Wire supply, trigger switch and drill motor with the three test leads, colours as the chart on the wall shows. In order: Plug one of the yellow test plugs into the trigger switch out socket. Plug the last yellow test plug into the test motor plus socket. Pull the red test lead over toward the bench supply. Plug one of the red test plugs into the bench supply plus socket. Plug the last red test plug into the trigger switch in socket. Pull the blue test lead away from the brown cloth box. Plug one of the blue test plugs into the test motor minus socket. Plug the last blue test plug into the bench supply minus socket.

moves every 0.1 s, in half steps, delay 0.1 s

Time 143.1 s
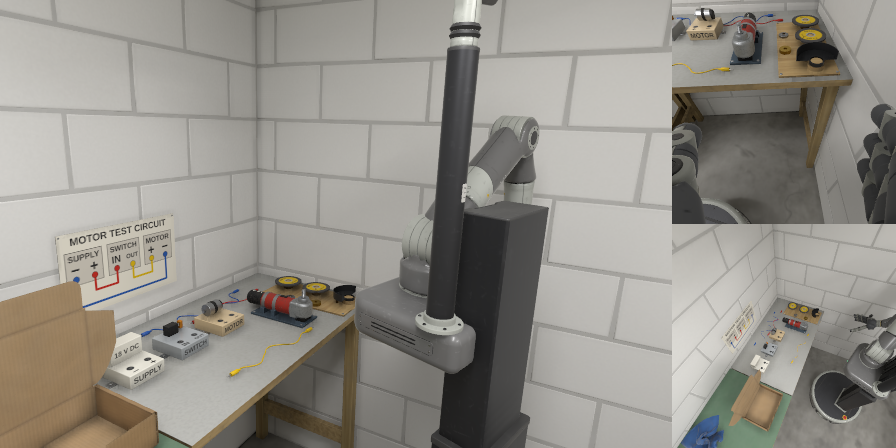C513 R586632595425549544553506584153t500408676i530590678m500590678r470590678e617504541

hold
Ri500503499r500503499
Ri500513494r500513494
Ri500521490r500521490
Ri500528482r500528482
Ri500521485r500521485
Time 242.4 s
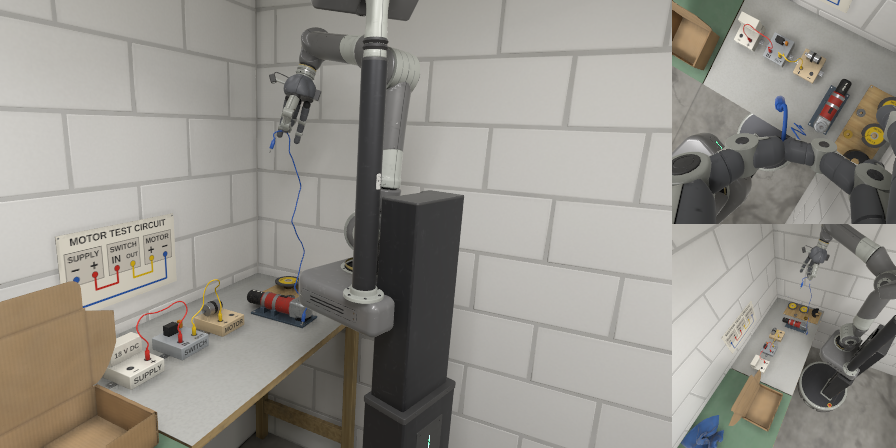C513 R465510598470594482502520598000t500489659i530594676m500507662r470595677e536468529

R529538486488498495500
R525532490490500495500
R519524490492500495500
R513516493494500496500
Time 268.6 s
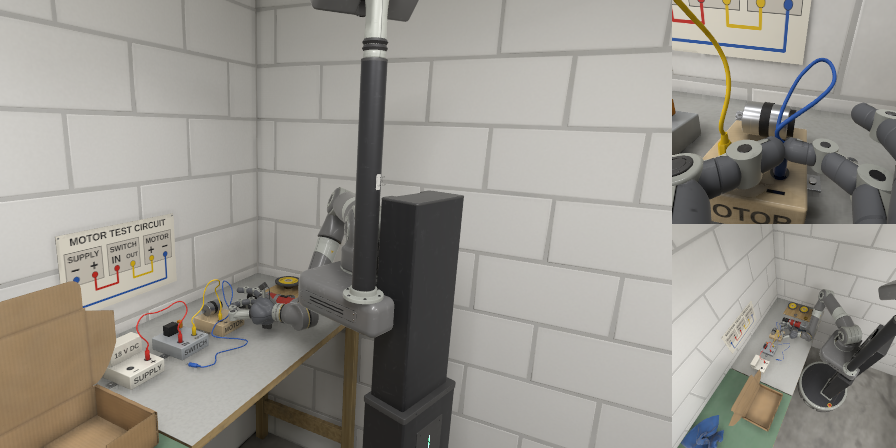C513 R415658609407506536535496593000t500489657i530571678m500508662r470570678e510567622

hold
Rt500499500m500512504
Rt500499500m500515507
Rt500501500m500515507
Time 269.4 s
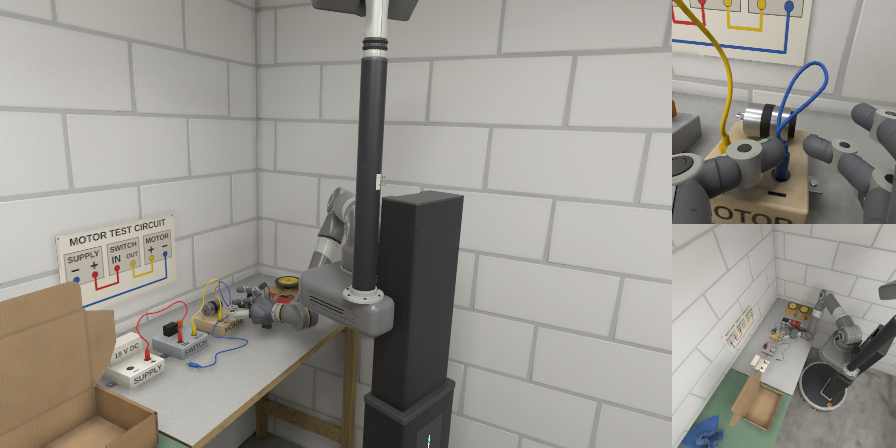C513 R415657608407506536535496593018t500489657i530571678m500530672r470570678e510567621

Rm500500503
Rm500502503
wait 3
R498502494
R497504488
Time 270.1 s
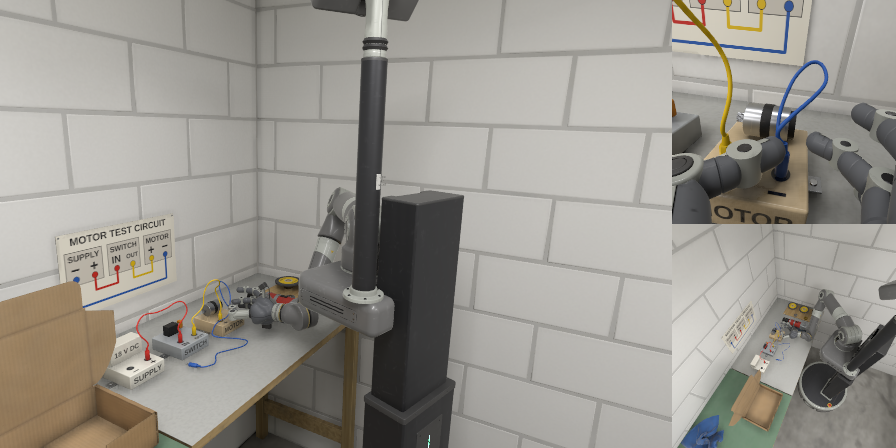C513 R415657608407506536535496593020t500489657i530571678m500532675r470570678e510568621

R511502485
R529498482m500499502
R540492475t500500499
R544488469m500499502e524502502
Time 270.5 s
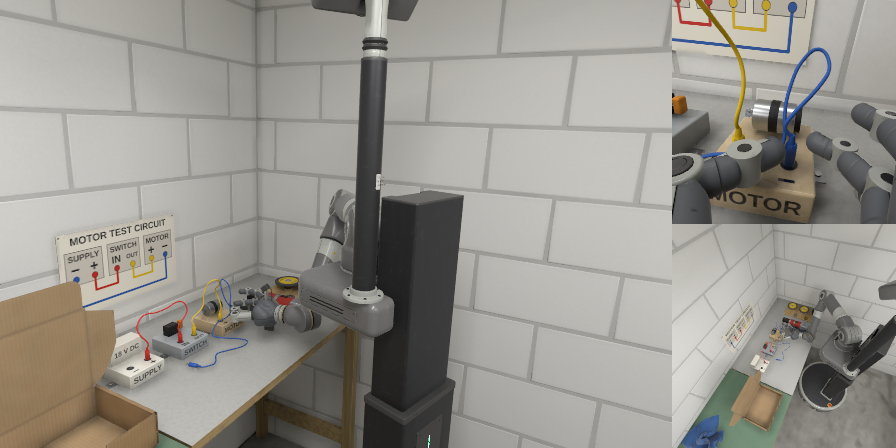C513 R420657604407506536536496593020t500489657i530571678m500532677r470570678e513569622

R539484465e518502501
R533484465e520500502
R524486474e518504501
R517490485e508502499
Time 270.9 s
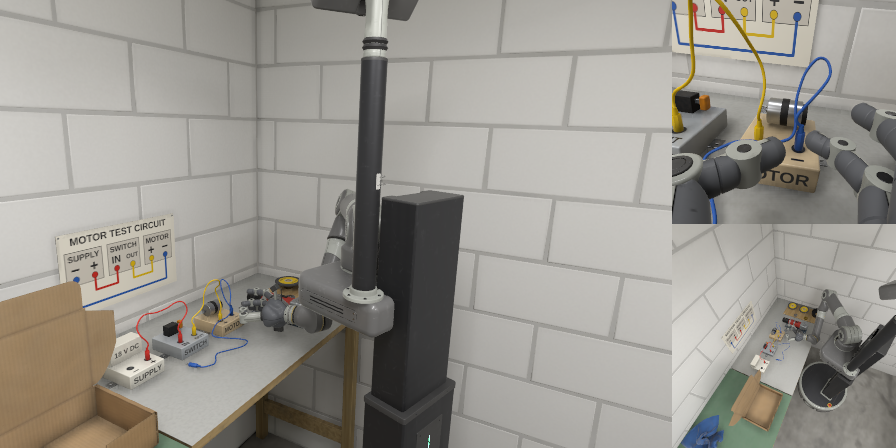C513 R427653596407506536536496593019t500489656i530571678m500531677r470570678e518569622

R508496493m500500501
hold
R500500500
hold
R500500500498500498500t500484507i500528494m500511494r500529495
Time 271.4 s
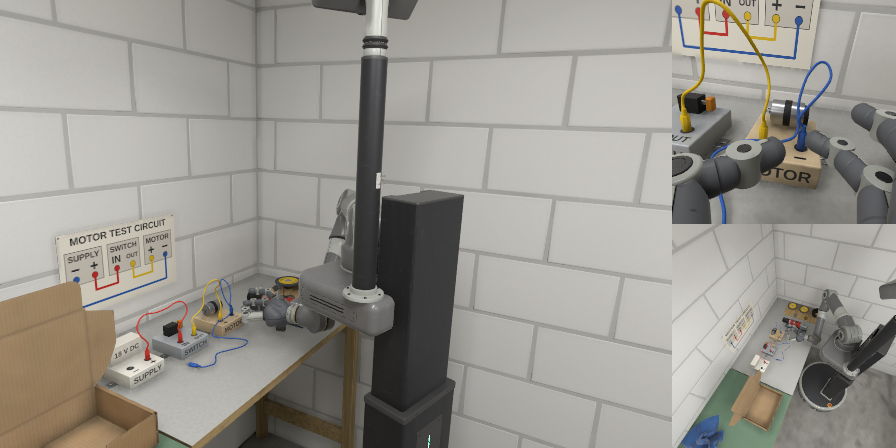C513 R428653596407506536535496593019t500489656i530571678m500531678r470570678e518568622

R500496496483502491500t500480505i500554479m500503482r500554479
R498492494469502482500t500480501
R497490492462502475500m500496488
R497490492458502471500t500494497m500492496e472380480
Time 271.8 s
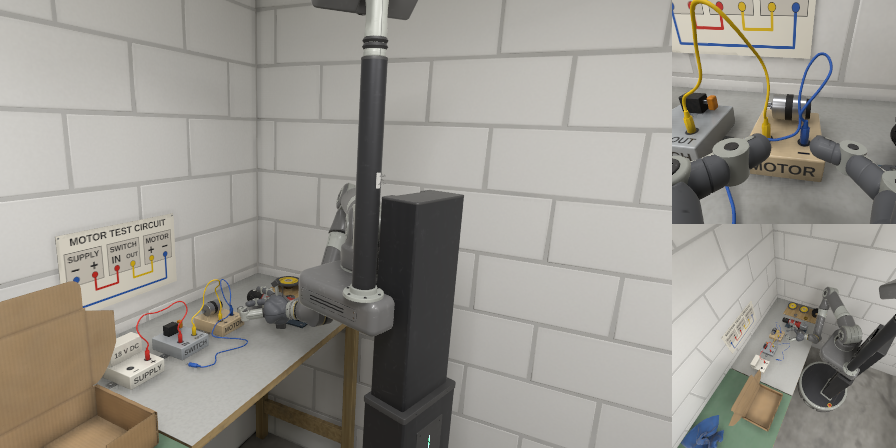C513 R428652595408520535537508593038t500472660i530621661m500533662r470619661e517555622

R495490492458504471500t500497499m500490499e468372470
R495490492457506469500t500502501m500494499
R495490492457508467500t500507501m500495500
R495490492459510467500t500506501m500496500
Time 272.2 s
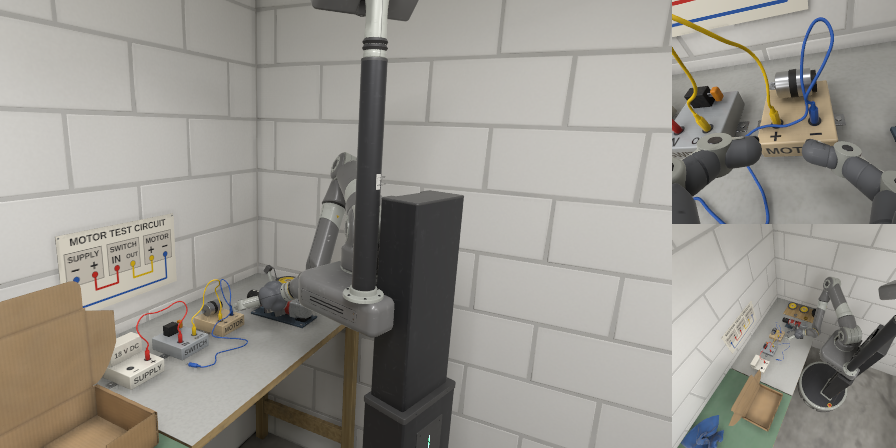C513 R427651593420554525546531583031t500471658i530625657m500525660r470624657e511527614

R495490488459512467500t500504500m500497500
R497492484459516467500t500503500
R498496476462520471500t500502498i500498502m500494497r500499502
R497498466464522475500t500501500i500500499m500499500r500501500
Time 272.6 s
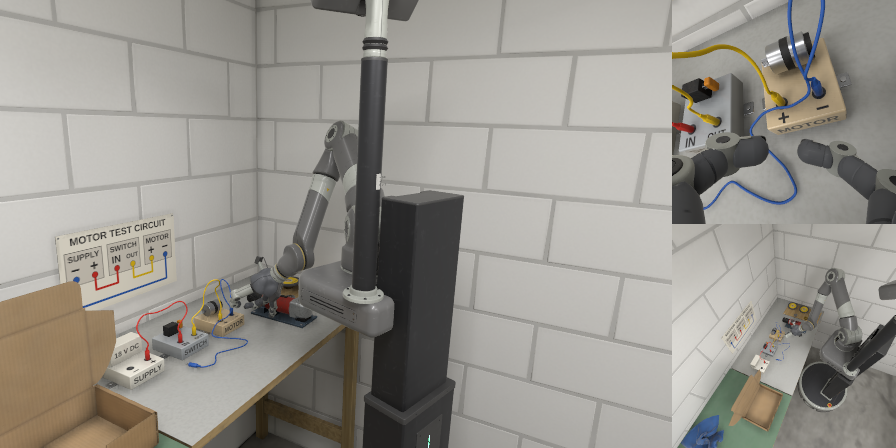C513 R427650590435575515562541567024t500475658i530625657m500522660r470624657e506507601

R497502458464528479500t500502499i500499501m500494498r500499502
R496504450464534481500t500500501i500500499m500503502r500500499
R498506444467536483500i500504497m500502501
R497508442469538482500i500503497
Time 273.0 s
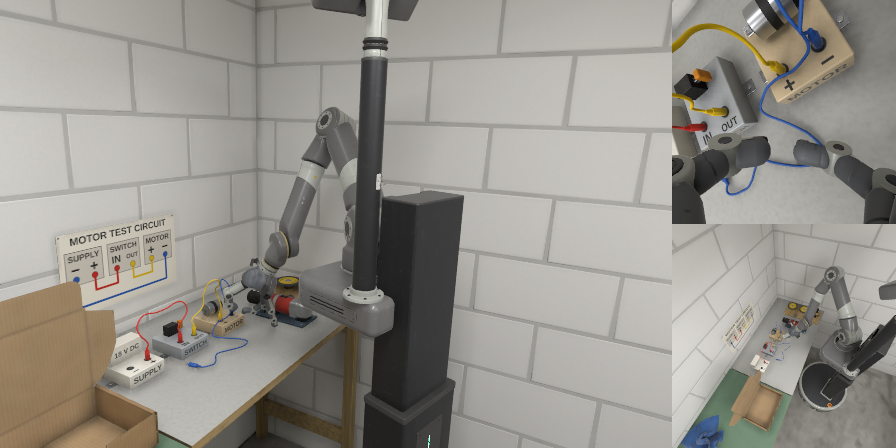C513 R427651579450586506581545538020t500476658i530622660m500519659r470623658e498501593

R497508442471540482500r500502499
R496508444475542482500i500501499m500501500r500500501
R494508446477544484500r500500501
R490508453479544484500r500499501
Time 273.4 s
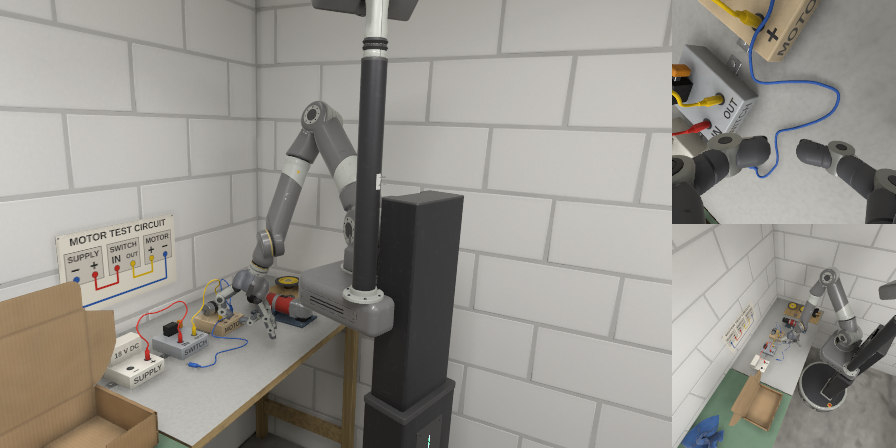C513 R426653565464593500593536494022t500476658i530625657m500521660r470625657e486498583

R489506461481544485500
R483504465481548489500
R482506471483550491500r500501499
R480506475485550491500
